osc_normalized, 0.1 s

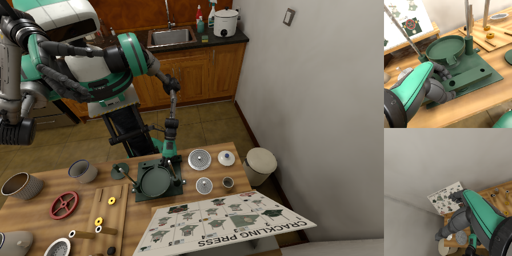R 451 73 1396, 36 86 -36, 84 -47 -27, 96, tips 15 -12 123, 21 106 124, 4 106 125, -13 107 122, -28 104 102. L 415 140 815, -3 -36 -93, -96 28 -8, 33, tips 15 -22 125, 24 -70 126, 6 -70 126, -10 -40 66, -22 -39 59. Base. Camera 843 151 1566, -58 24 -78, 44 90 -5

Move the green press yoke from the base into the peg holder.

[0.000, 0.000, 0.000, 0.000, 0.000, 0.000, -1.00, 0.000, 0.000, 0.000, 0.000, 0.000, 0.000, 0.000, 0.000, 0.000, 0.000, 0.000, 0.000, 0.000, 0.000, 0.000, 0.000, 0.000, 0.000, 0.000, 0.000, 0.000, 0.65, 0.006, -0.085, -0.027, -0.008, 0.045, -0.013, 0.000, 0.042, -0.019, 0.000, 0.000, -0.010, 0.005, 0.000, -0.009, 0.000, 0.000, 0.000]
